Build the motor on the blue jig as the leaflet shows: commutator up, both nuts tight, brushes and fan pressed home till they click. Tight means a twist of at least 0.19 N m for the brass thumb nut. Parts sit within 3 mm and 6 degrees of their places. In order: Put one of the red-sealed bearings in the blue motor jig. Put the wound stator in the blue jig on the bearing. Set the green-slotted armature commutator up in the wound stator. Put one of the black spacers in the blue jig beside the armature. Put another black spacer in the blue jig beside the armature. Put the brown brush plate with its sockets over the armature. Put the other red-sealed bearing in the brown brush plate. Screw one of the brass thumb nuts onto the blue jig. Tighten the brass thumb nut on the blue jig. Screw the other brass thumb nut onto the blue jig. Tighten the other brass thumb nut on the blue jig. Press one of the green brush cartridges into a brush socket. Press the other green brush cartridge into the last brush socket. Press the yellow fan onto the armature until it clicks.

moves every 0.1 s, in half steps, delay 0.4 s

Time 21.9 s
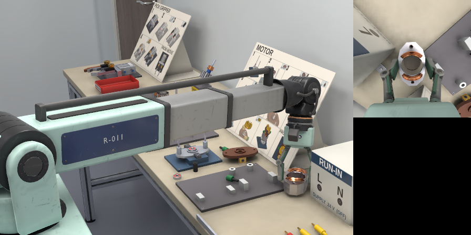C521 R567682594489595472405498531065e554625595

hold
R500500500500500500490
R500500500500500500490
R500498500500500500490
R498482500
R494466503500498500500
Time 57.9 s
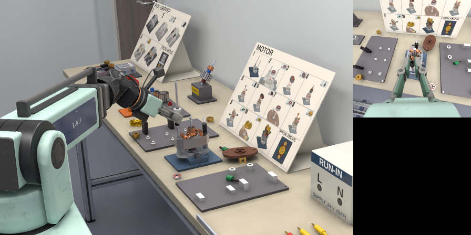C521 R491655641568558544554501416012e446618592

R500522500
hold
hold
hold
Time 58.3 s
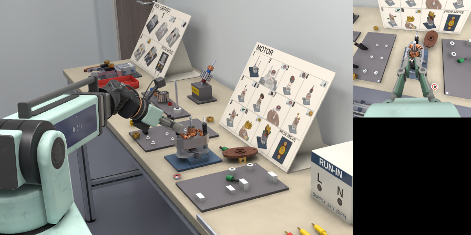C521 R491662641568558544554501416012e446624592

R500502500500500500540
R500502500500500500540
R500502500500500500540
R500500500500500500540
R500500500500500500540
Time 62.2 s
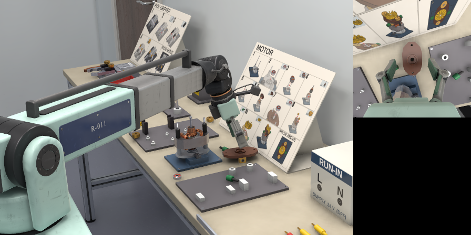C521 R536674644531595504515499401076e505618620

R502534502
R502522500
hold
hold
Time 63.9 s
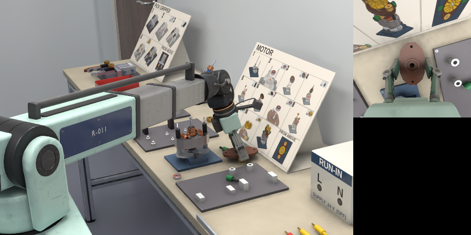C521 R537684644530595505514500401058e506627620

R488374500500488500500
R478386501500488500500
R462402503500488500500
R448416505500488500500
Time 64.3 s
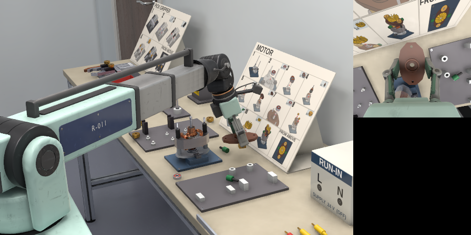C521 R537670644530595506517500401058e506615620

R430436505500488500500
R414454505500486500500
R394476505500486500500
R384496507500486500500
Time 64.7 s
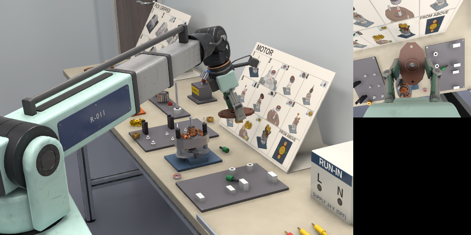C521 R534652644530595508524501403058e503599619

R388518508500488500500
R402536506500490500500
R430548505500492502500
R456548502
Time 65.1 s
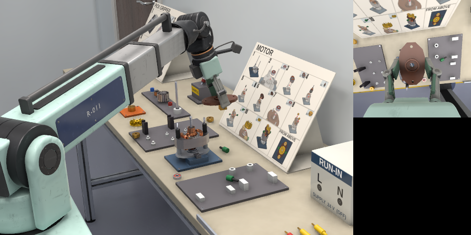C521 R521643645529595510531500405058e492592618

R478538501
R490522501500498500500
hold
hold
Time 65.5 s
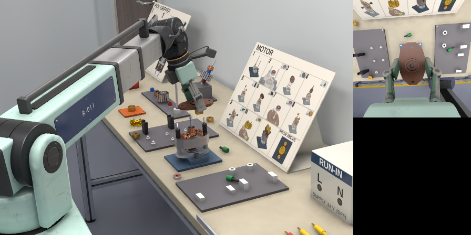C521 R505647646529595511536500407058e478595617

hold
hold
hold
R500506498
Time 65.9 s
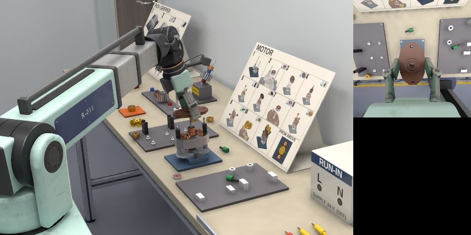C521 R502652646528595512538500407058e476599617

R500510498
R500514498
R500514500
R500516500
R500516500
R500516500
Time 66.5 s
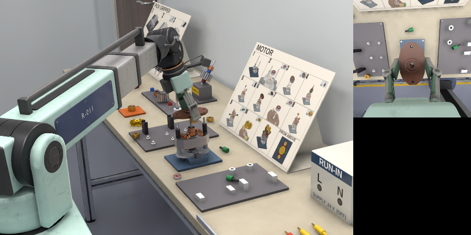C521 R502653646528595512538500407058e476600616

R500516500
R500520500
R500524500
R500526500
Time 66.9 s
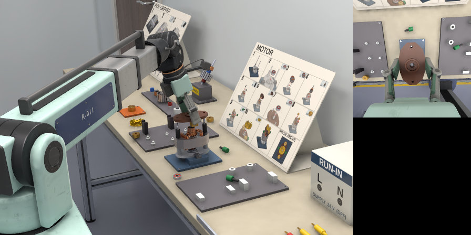C521 R502655646528595512538500407058e476602616

R500524500
R500518500
hold
hold
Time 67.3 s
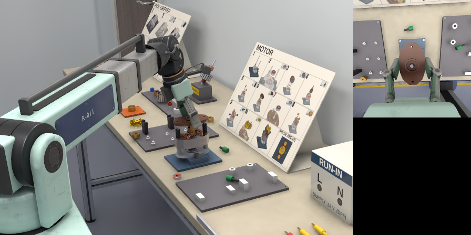C521 R502659646528595512538500407058e476605616

hold
hold
R500500500500500500510
R500500500500500500509
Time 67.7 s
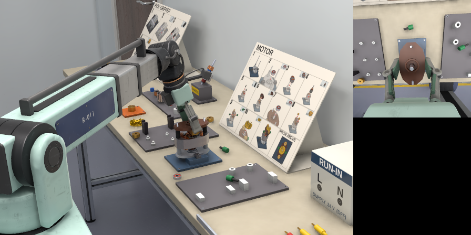C521 R502662646528595512538500407058e476608616

hold
hold
hold
hold
R498490498
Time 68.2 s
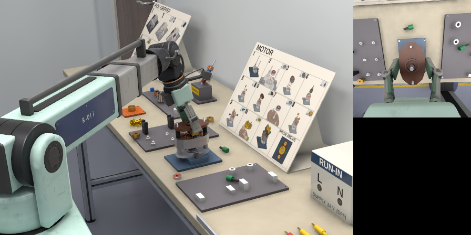C521 R502662646528595512538500407067e476608616

R498470498
R493452493502500498500
R490438485501502494500
R479438464502506488500
R466448442504512481500
R456464421507516475500
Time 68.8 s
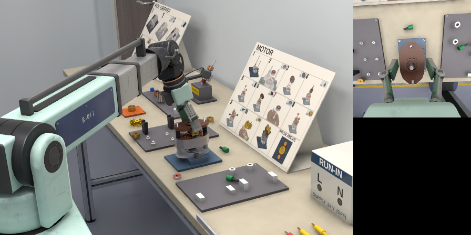C521 R502660646528595512538500407067e476606616

R450482408508518471500
R452502407508518469500
R455520415508518469500
R461542428508518469500
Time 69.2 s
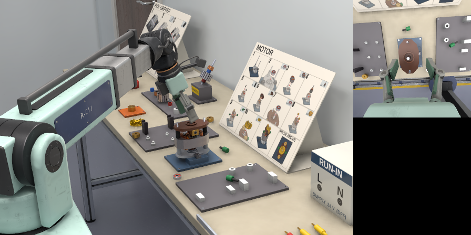C521 R499651641534593512535500406067e471599611

R468564442508518469500
R476584457506518469500
R484600470506516471500
R492600481505514475500
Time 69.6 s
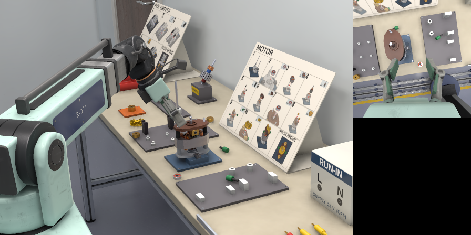C521 R492650627549586512526499403067e456602596

R495584491506510481500
R497560494502506488500
R498536498501504494500
hold
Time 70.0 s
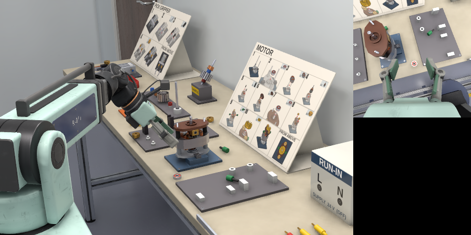C521 R487662619565576510516499401067e445617589

hold
hold
hold
hold
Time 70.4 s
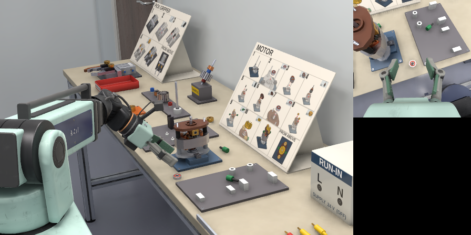C521 R487673618572569508511500401067e441629589

hold
R500500500500500500475
hold
hold
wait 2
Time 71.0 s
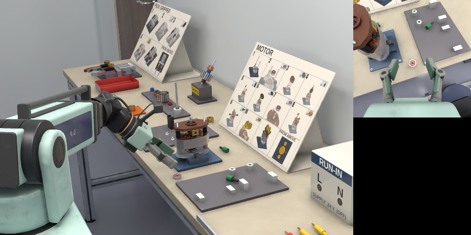C521 R487674618572569508511500401067e441629589

hold
R504510499
R508526501
R512540500
R512546502
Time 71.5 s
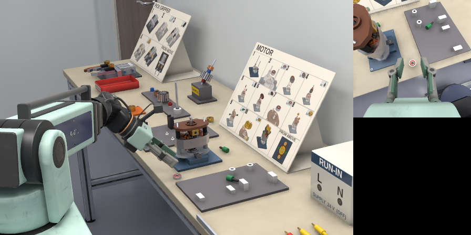C521 R487674618572569508511500401042e441629589

R512544500
R510538501
R506528501
R504516499
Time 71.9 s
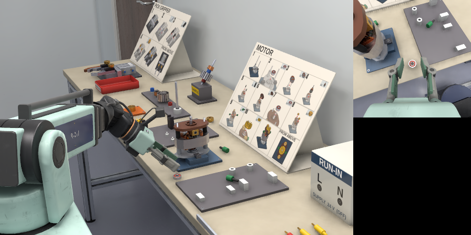C521 R488678618572569508511500401042e442632590

hold
hold
hold
hold
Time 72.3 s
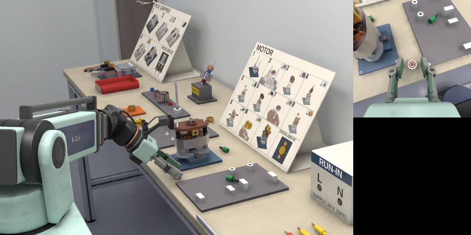C521 R489684618572569508511500401042e443637590

R500500500500500498460
R500500500500500498460
R500500500500500500460
R500500500500500500471
hold
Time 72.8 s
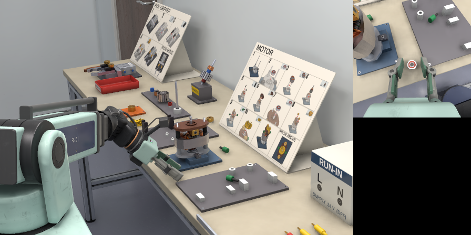C521 R490684618572569508511500401042e444638590

hold
R500490502
R500474502500498500500
R501448504500494500500
R503420506500484500500
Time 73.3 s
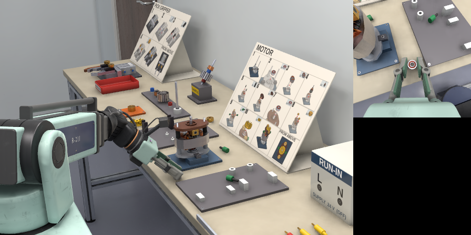C521 R490684618572569508511500401023e443638590

R506400513500472500500
R511390525500462500500
R517392538500456498500
R523400552502452498500
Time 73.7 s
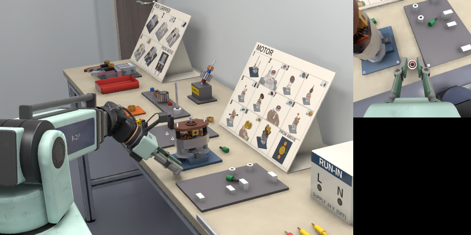C521 R490680618572569509512500401023e443635590

R528412565502450498500
R534422578502450498500
R539432586502452498500
R540442592502456500500
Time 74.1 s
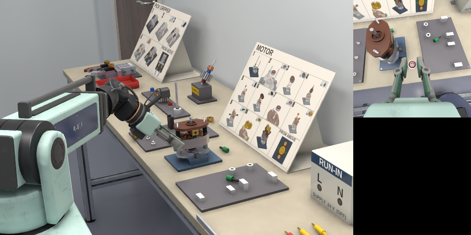C521 R491663623568569523532500405023e446622586

R537460582502466500500
R528484563500476500500
R519500540500484498500
R509506521
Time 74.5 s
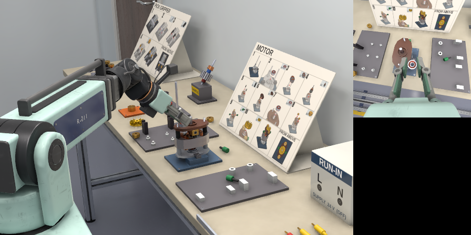C521 R497651635560569540556500417023e453612587

hold
hold
hold
hold
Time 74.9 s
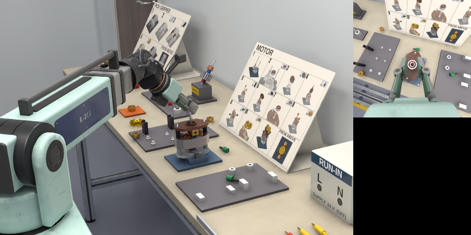C521 R501648645554569548567500425023e461608594

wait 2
R502506502502500502500
R502510504
R502514502
R500514502
R500518500
R500522500
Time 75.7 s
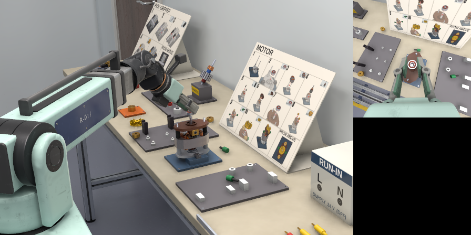C521 R501648645554569549568500426023e462609594

R500526500
R500526500
R500522500
R500516500
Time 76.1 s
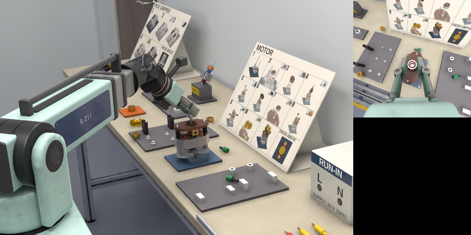C521 R502650646553569550568501426023e462611594

R500510500
hold
hold
hold
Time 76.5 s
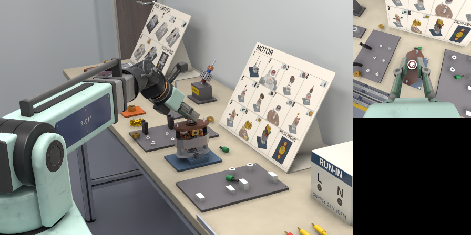C521 R502654646553569550568501426023e462614594

R500502500500500500520
hold
hold
hold
hold
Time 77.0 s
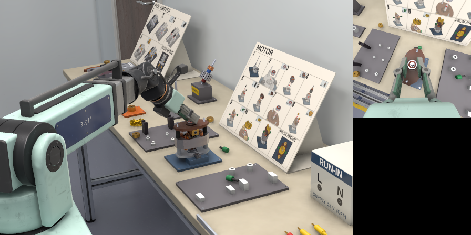C521 R501656645553569549567501426023e462615594

hold
R500496500
R496480497
R494462497
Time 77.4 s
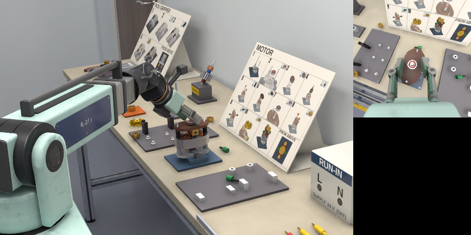C521 R501656646553569549567501426043e462615594

R497452508498500502500
R504452530497502504500
R514462565491502509500
R522472596488502514500
R529484619484504520500
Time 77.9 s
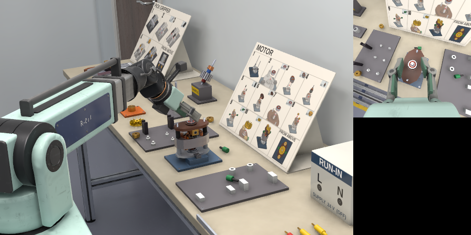C521 R501653645553569549568501426043e462613594

R531492631483504522500
R531496635479504527500
R532500637477504529500
R534500637476506529500
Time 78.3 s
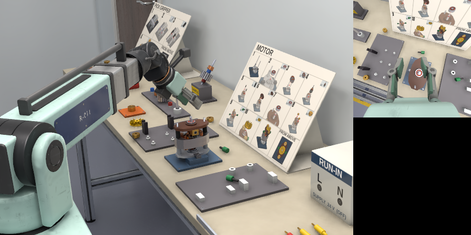C521 R503647655550574545567501425043e465606603

R534500637476506531500
R534502637474506532500
R533502635474504532500
R531510629476504529500
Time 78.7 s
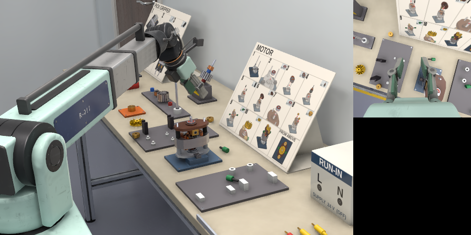C521 R508646677539585535564502424043e475600630

R527518618477504527500
R523534604481504525500
R522548590483504522500
R517566572484504520500
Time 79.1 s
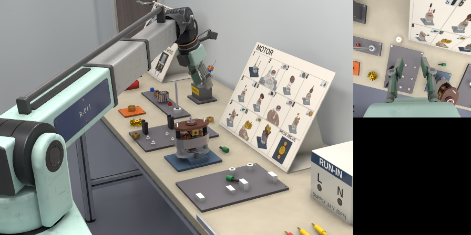C521 R513647698525594521562501421043e488595660

R513580555486504518500
R507594537486504518500
R503602522488502516500
R502594512490502513500
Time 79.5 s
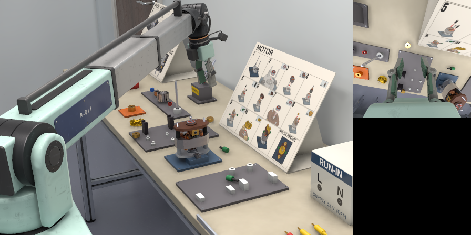C521 R517652715512599510560501420043e500596684

R501574504493502509500
R500546502
R500524500
hold
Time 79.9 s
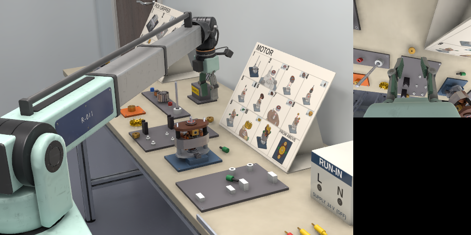C521 R519667721503600503558500419043e507608696

hold
R500502500
hold
hold
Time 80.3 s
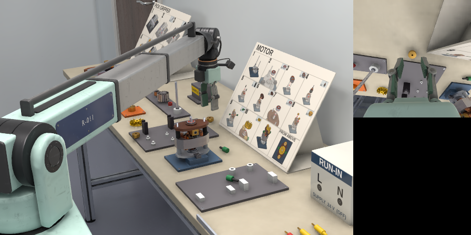C521 R519674721500600500558500418043e509616698

R500518500
R500536498
R500548498
R500548500500498500500
R498540500
R498534500
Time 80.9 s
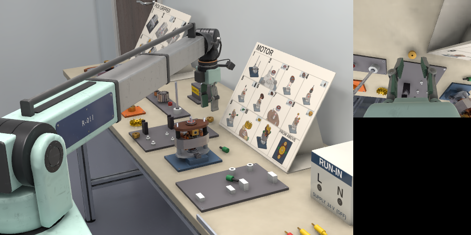C521 R519675721500600500558500418043e509617698

R498522500
hold
R500504500
hold
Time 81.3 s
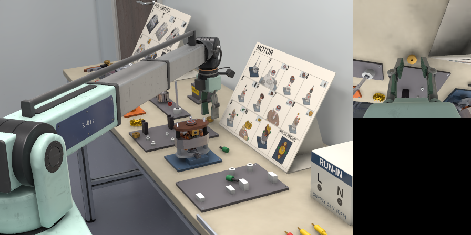C521 R519682721500600500558500419043e509624698

hold
R500500500500500500460
R500500500500500500460
R500500500500500500460
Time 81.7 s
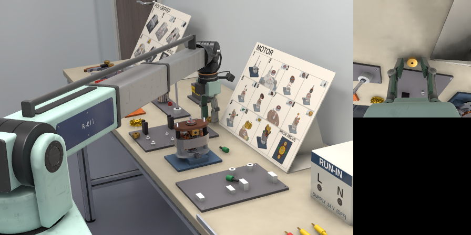C521 R518685721500600500558500419043e509626698

hold
hold
hold
R500490500
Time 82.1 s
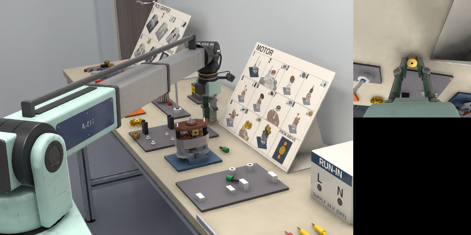C521 R518685721500600500558500419024e509626698

R500472500
R499446496
R498422488
R499408476498502500500
R497406462
R495412444
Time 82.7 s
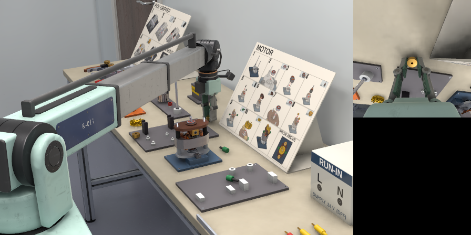C521 R518683721500600500558500419024e509625698

R493424426500502500500
R492436408
R490448390500502500500
R489456378500504500500
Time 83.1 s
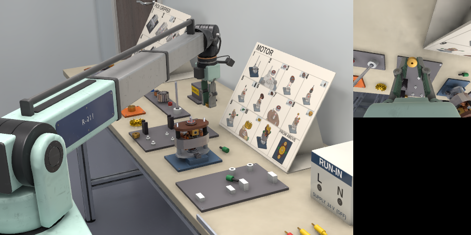C521 R518669717500600500558500418024e508613695

R487462369
R487466363
R486470361500502500500
R486470359498504500500
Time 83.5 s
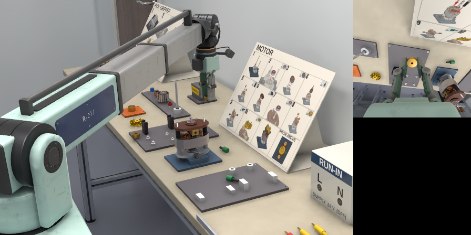C521 R517659702500600500557500418024e507603682

R486470359
R487474363
R487482367500502500500
R490494386
